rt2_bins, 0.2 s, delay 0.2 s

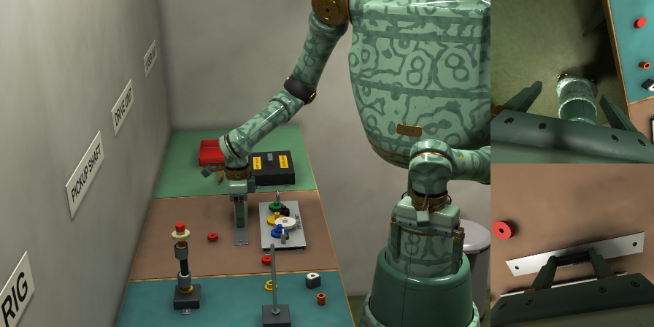R 240 -428 16, 0 0 -100, -82 -58 0, 59. L 388 136 125, 0 0 -100, 0 -100 0, 110. Base. Camera 1497 508 808, -75 -54 -38, -57 82 -6

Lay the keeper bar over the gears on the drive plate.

0 126 135 155 128 128 128 140 128 128 128 128 128 128 0 128 128 128
